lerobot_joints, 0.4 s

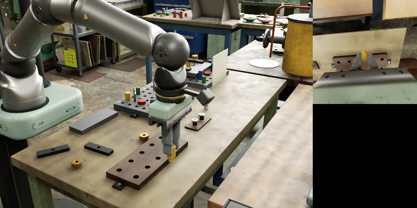R joints 16 51 18 57 -15 73 -1, 707 -91 80, 1 0 -100, 0 -100 0, 19. Torso joints 462. Base. Camera 1055 -666 483, -51 76 -40, 83 55 -2
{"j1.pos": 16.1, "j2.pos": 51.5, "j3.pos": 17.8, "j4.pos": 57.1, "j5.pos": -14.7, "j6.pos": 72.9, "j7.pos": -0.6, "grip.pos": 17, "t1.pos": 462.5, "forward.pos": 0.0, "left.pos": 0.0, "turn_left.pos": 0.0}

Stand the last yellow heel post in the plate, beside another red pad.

{"j1.pos": 14.4, "j2.pos": 38.9, "j3.pos": 20.6, "j4.pos": 78.9, "j5.pos": -14.3, "j6.pos": 64.6, "j7.pos": 7.9, "grip.pos": 0, "t1.pos": 462.3, "forward.pos": 0.0, "left.pos": 0.1, "turn_left.pos": 0.0}
